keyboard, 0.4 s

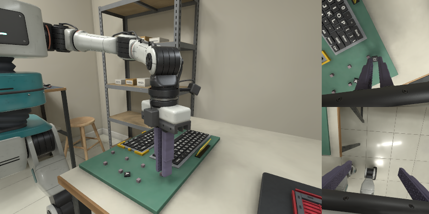R -370 32 205, 0 100 0, -63 0 -77, 128. L 7 251 370, 0 100 0, 59 0 -81, 15. Base. Camera 1049, 0 24 97, 100 0 0

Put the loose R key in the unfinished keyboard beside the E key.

L> d2 r3 w60 e32 x15
